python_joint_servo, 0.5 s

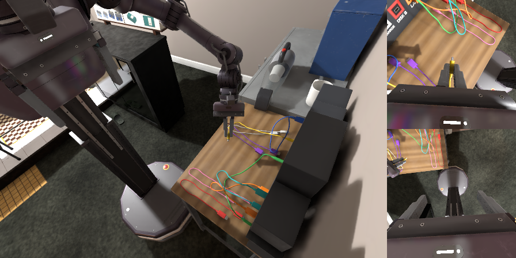R joints 155 16 -111 124 -50 50 -156, 309 -4 495, 0 0 -100, 0 -100 0, 110. L joints -15 56 -6 96 -55 -5 22, 395 305 98, 28 -48 -83, -86 -50 0, 9. Torso joints 874. Base. Camera 627 -61 676, -49 41 -77, 77 61 -16
right.servo_j([2.698, 0.286, -1.941, 2.162, -0.871, 0.871, -2.719])
right.gripper.move(0.110)
left.servo_j([-0.265, 0.970, -0.104, 1.683, -0.961, -0.080, 0.381])
left.gripper.move(0.009)
torso.move(0.874)
base.move(0.000, 0.000, 0.000)

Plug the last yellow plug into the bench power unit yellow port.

right.servo_j([2.698, 0.287, -1.942, 2.163, -0.871, 0.871, -2.719])
left.servo_j([-0.458, 1.010, 0.181, 1.692, -0.900, -0.077, 0.625])
left.gripper.move(0.000)
